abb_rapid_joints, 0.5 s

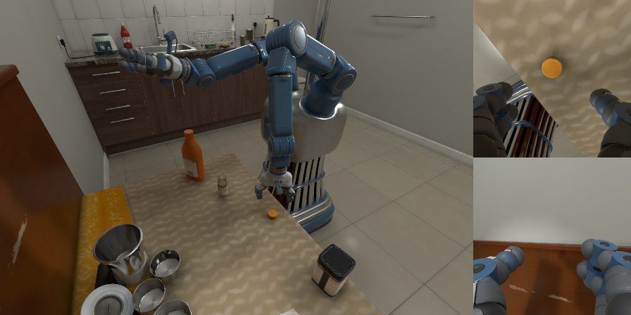R joints -51 87 -74 52 25 -35 129, 757 184 578, 86 38 34, 43 -90 -7, 61, tips 0 -43 116, 15 41 117, -15 41 117. L joints -7 60 -46 108 56 25 82, 413 339 104, 0 -1 -100, 89 -46 1, 85, tips 0 54 116, 15 -53 118, -15 -53 118. Torso joints 82. Camera 802 794 681, -37 -73 -57, -89 46 -1
T_ROB_R: MoveAbsJ [-50.9,87.5,-73.7,51.6,24.7,-35.4,128.8], vmax, fine, tool0;
T_ROB_R: g_MoveTo 61.3;
T_ROB_R: Set_thumb [0.0,-42.7,116.0];
T_ROB_R: Set_index [14.9,41.1,117.4];
T_ROB_R: Set_middle [-15.3,41.2,117.4];
T_ROB_L: MoveAbsJ [-6.9,60.4,-46.3,107.6,56.1,24.9,82.2], vmax, fine, tool0;
T_ROB_L: g_MoveTo 84.7;
T_ROB_L: Set_thumb [0.0,54.4,115.6];
T_ROB_L: Set_index [14.8,-53.0,117.9];
T_ROB_L: Set_middle [-15.5,-52.9,117.6];
Set_torso [81.8];

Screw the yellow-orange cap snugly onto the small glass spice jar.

T_ROB_R: MoveAbsJ [-57.1,92.2,-70.1,71.5,11.3,-51.2,138.7], vmax, fine, tool0;
T_ROB_R: g_MoveTo 61.5;
T_ROB_R: Set_thumb [0.0,-43.0,116.0];
T_ROB_R: Set_index [14.7,41.1,117.5];
T_ROB_R: Set_middle [-15.4,41.2,117.5];
T_ROB_L: MoveAbsJ [-6.8,60.3,-46.1,107.7,56.2,24.6,81.9], vmax, fine, tool0;
T_ROB_L: g_MoveTo 85.1;
T_ROB_L: Set_thumb [0.0,55.0,116.0];
T_ROB_L: Set_index [14.8,-53.3,117.9];
T_ROB_L: Set_middle [-15.5,-53.2,117.6];
